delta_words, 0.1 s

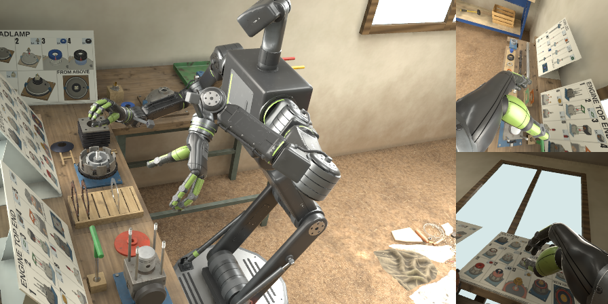R -320 987 1518, -57 15 -81, -20 -98 -5, 12, tips 15 33 124, 24 61 125, 6 60 125, -10 40 65, -21 39 60. L -44 756 934, -74 61 -29, -55 -29 78, 96, tips 15 12 123, 21 -106 124, 4 -106 125, -13 -107 122, -28 -104 102. Base. Camera 1186, 8 57 82, 99 -14 0

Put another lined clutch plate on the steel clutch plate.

R left 36 up 11 near 26 tipaway 1 cw 3 tipright 9 close 1t500500500i500500500m500500500r500500501l500500500 L right 0 B500500500
